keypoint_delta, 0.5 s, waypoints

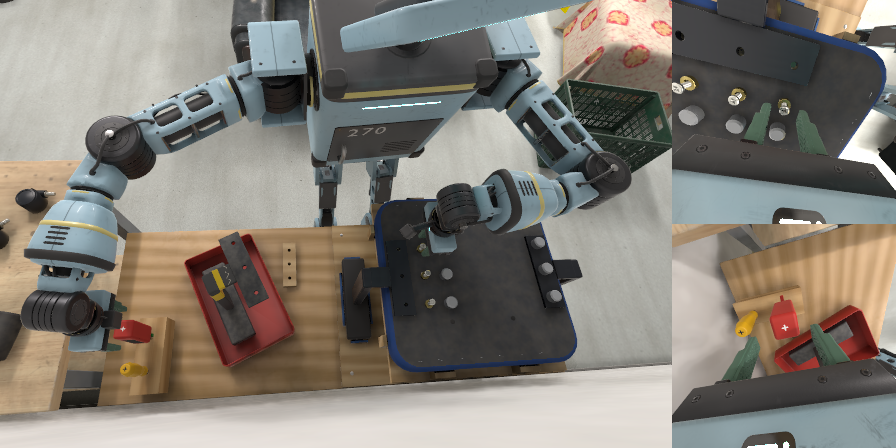R -417 856 110, 0 100 0, -7 0 100, 72. L 283 825 314, 0 100 0, -7 0 100, 37. Base. Camera 1836, 7 91 40, 100 -7 0

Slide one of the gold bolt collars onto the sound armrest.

R500500500 L501530500500501501500500501 B500500500
